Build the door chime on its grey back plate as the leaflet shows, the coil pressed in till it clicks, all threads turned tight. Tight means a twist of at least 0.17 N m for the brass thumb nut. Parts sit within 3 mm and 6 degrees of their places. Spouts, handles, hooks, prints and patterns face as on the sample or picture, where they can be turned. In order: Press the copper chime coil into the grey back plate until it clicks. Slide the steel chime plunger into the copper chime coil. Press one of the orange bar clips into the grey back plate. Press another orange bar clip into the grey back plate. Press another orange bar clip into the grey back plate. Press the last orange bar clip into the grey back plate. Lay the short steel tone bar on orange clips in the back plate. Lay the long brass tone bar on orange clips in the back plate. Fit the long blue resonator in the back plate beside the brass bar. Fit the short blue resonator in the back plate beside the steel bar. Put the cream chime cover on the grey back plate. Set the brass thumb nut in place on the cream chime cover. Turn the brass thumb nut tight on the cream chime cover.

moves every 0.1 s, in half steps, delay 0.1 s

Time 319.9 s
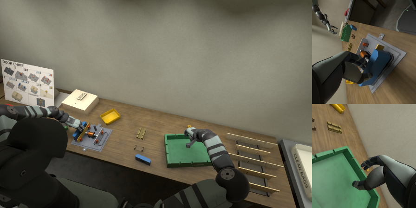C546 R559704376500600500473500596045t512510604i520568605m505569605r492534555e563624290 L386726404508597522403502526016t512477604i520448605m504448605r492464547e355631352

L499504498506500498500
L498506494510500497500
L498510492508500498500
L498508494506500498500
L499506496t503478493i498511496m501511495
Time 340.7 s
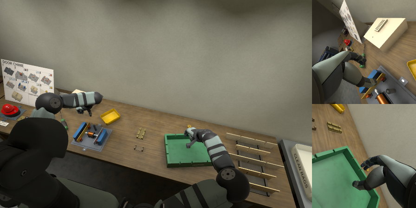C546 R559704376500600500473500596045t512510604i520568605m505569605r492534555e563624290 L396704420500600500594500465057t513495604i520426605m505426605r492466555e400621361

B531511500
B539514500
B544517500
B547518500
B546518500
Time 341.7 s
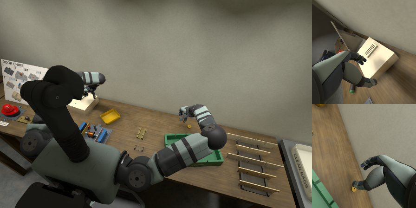C546 R554704418500600500473500596045t512510604i520568605m505569605r492534555e559624331 L392705462500600500594500465057t513495604i520426605m505426605r492466555e396621402

hold
hold
hold
hold
hold
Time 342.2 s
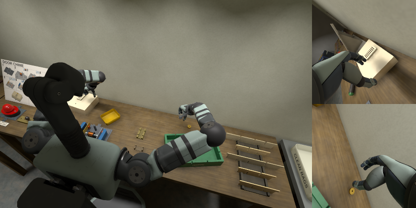C546 R554703419500600501473499596045t512510604i520568605m505569605r492534555e558624333 L391704463500600501594500465057t513495604i520426605m505426605r492466555e395621405

hold
hold
hold
hold
hold
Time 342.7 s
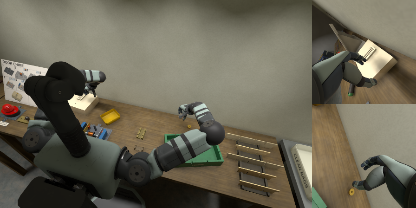C546 R554704421500600500473500596045t512510604i520568605m505569605r492534555e558624334 L391704464500600500594500465057t513495604i520426605m505426605r492466555e396621405

R518514506t500502500i500499500m500498500
R541528514t500505500i500498500
R558532518t500502500i500499500m500499500
R562528517m500499500
R551516512t500499500
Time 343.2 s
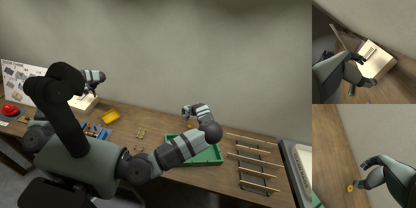C546 R562708423500600500473500596041t512513604i520566605m505567605r492534555e558627338 L391704464500600500594500465057t513495604i520426605m505426605r492466555e396621405

R535506507
R527502507
R527508507
R524524506
R518542504
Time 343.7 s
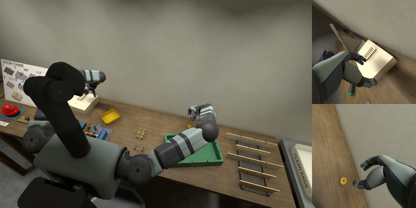C546 R573712426500600500473500596041t512513604i520566605m505566605r492534555e558633343 L391704464500600500594500465057t513495604i520426605m505426605r492466555e396621405

R509554502
R500554500
R497546497
R497536497
R497518497
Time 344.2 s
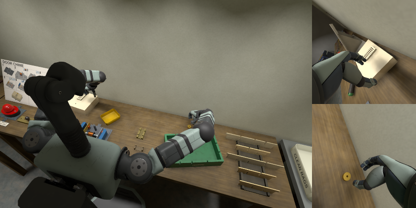C546 R576725427500600500473500596041t512512604i520566605m505566605r492534555e557642347 L391704464500600500594500465057t513495604i520426605m505426605r492466555e396621405

hold
hold
hold
R498498499
hold
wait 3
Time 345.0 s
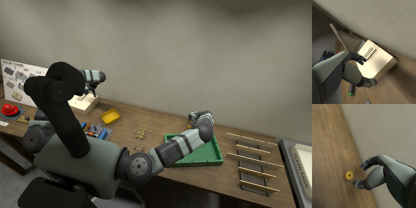C546 R576728427500600500473500596041t512512604i520566605m505566605r492534555e557644348 L391704464500600500594500465057t513495604i520426605m505426605r492466555e396621405

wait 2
R492514492t500501500i500499500m500499500 L471506508t500498500i500501500m500501500
R488530485 L441512518t500492500i500503500m500504500r500500499
R488536485 L418510526t500498500i500501500m500501500r500500501
R490530492t500501500i500498500m500499500 L414500529t500501500
R493528496t500505500i500495500m500495500 L429492523t500503500r500500501
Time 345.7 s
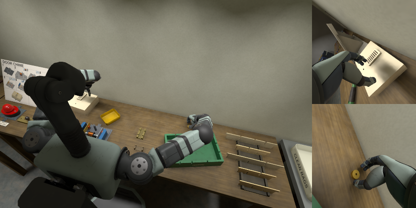C546 R574734425500600500473500596040t512513604i520566605m505566605r492534555e558646347 L379706468500600500594500465051t513491605i520428605m505428605r492466555e391623406

R497522497i500495500 L452486515
R499514496i500494500m500495500 L466484511501498502500
Rt500504500i500494500m500495500 L469488508
Rt500504500i500494500m500495500 L467508509
Rt500504500i500494500m500495500 L465530507
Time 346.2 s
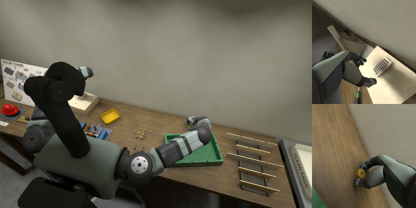C546 R574738425500600500473500596027t513519605i520558606m505559605r492534555e557649348 L368704473500600500594500466054t513494605i520427605m505427605r492466556e386624406

Rt500504500i500494500m500495500 L474540505
Rt500500499i500499500m500495500 L490538501
Rt500503499i499497499m500499499 L499522498
R499494496t501511497i499495498m500497498r500500499
R499480496t502517496i499492498m500495498r500500497
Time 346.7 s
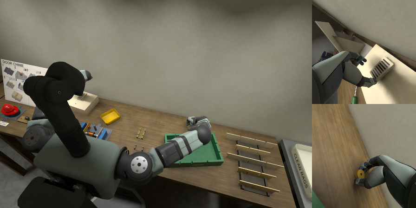C546 R574738425500600500473500596022t512519604i520554606m505555605r492534555e557649348 L364712474500600500594500466054t513494605i520427605m505427605r492466556e384630408

R499464498t501514497i499494498m500496498
R498450499i499493498m500495498 L497500497
R497436497r500500498
R493414498r500500498e504452482
R484402496t502514497i499492498m500494498r500500498e502444477
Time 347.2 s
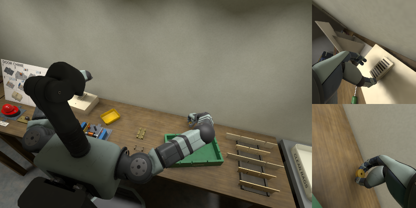C546 R574726424500600500473500596020t512522604i520554606m505555605r492534552e558642346 L364712474500600500594500466054t513494605i520427605m505427605r492466556e384630408

R455416487t502516495i498491497m499493497r500500498e501442471
R426442478t502517495r500500498e500450469
R405468475r500500498e501466473
R396484473i499490497r500501498e499474480
R393490472e497478488
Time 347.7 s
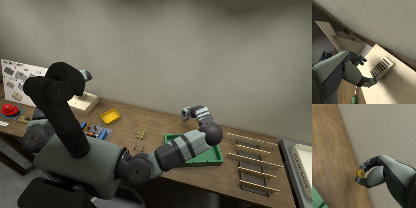C546 R557711421500600500473500596020t512522604i520554605m504555605r492534549e559628336 L364712474500600500594500466054t513494605i520427605m505427605r492466556e384630408

R393490472
R393484472
R395482472r500501499
R400480474
R407480477
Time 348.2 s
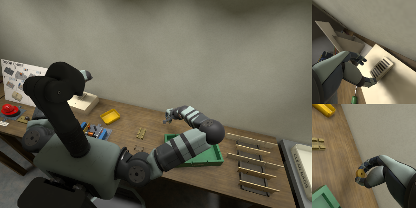C546 R530707414500600500473500596019t512522604i521554605m504555605r492536547e557622334 L364712474500600500594500466054t513494605i520427605m505427605r492466556e384630408

R429484481
R453488485
R477494492
R493496496
R499498498
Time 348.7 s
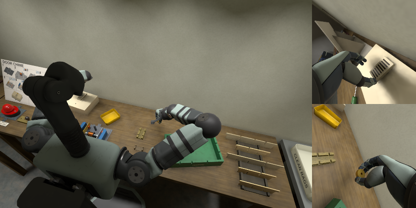C546 R516705411500600500473500596019t512522604i521554605m504555605r492536547e554617337 L364712474500600500594500466054t513494605i520427605m505427605r492466556e384630408

hold
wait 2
R499498498500502500500 L499498496
R501498498
hold
hold
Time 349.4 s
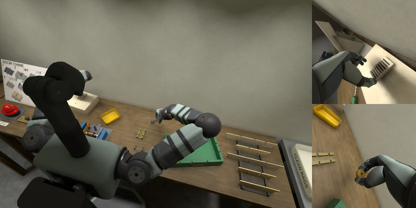C546 R516704411500600500474500597019t512522604i521554605m504555605r492536547e553617337 L364712474500600500594500466054t513494605i520427605m505427605r492466556e384630408

hold
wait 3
L512494474
L528490449498498499500
L540490425494496500500
L547496411494496500500
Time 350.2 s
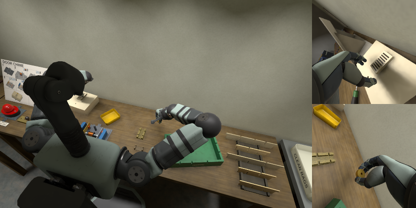C546 R516705411500600500474500597019t512522604i521554605m504555605r492536547e554617337 L368711467500600499594499467054t513494605i520427605m505427605r492466556e383626407

L552498406494496502500
L551498404492496500500e517466485
L551500404492496500500e523468486
L551500404492496500500e529470486
L551500404492496500500e535470485
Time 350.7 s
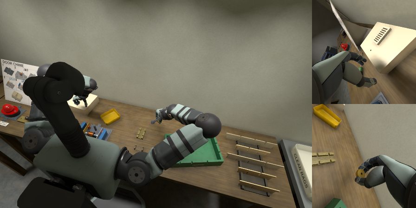C546 R516705411500600500474500597019t512522604i521554605m504555605r492536547e553617337 L381711442499600493595499470054t513494605i520427605m505427605r492466556e384616402

L551500404492496500500
Ri497489497m501493498 L551498404492496500500
L551498404491496498500
L550502406491496498500e539486490
L547506409494496500500e550486487
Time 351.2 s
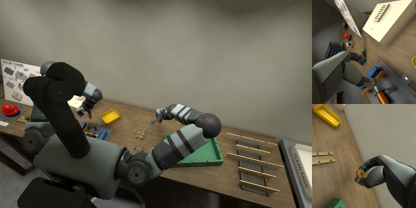C546 R516705411500600500474500597020t512522604i520554606m506555605r492536547e553617337 L395711417500599486596497474054t513494605i520427605m505427605r492466556e392609399

L540518423494496500500e547502496
L530530442
L517540462496498499500
L509544479
L503544489
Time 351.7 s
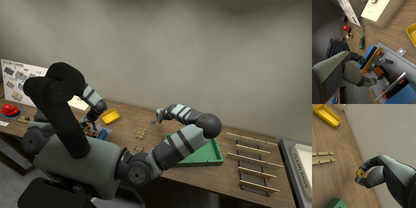C546 R517705411500600500474500597020t512522604i520554606m506555605r492536547e553617337 L404718402499598482597496476054t513494605i520427605m505427605r492466556e403611399

L500538494
L497522497
hold
hold
hold
hold
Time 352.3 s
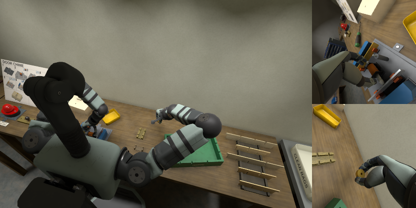C546 R516705411500600500474500597020t512522604i520554606m506555605r492536547e554617337 L404724401500598482597496476054t513494605i520427605m505427605r492466556e406618402

hold
hold
L498500501
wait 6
L495508497
L493518496501498502500
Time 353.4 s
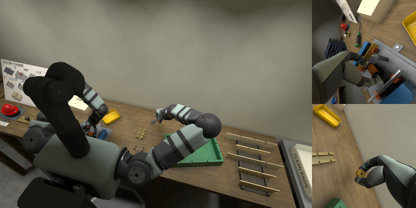C546 R516705411500600500474500597020t512522604i520554606m506555605r492536547e553617337 L404724401500598482597496476054t513494605i520427605m505427605r492466556e406618402

L495520495
L497518497
L497514497
L497510497
hold
